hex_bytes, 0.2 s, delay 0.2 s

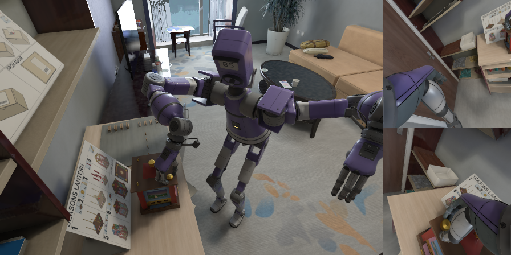R -118 683 519, 3 100 4, -71 5 -70, 32, tips 14 22 124, 24 69 125, 6 70 125, -10 40 61. L 426 525 371, 0 100 0, 66 0 75, 96, tips 15 12 123, 21 -106 124, 4 -106 125, -13 -107 122. Base. Camera 893, -3 63 77, 100 4 0

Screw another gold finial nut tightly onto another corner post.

7F77FC8007EA7B938CAB280080080080080080080080080080080880D800800800800800800000800800800800800800800800800800800800800800800
